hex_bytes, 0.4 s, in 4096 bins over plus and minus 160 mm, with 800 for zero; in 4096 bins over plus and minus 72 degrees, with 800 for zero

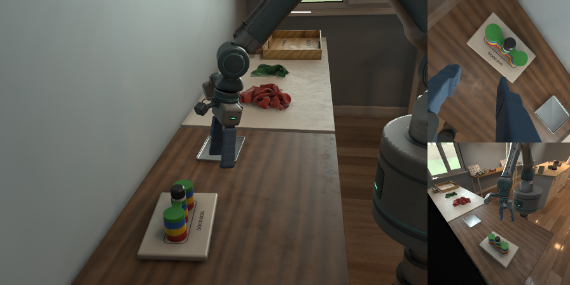R -23 501 932, -21 98 0, -32 -7 95, 70. Base. Camera 725, -3 45 89, 100 6 0

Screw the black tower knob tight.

7FA7FA809800800800396800800800
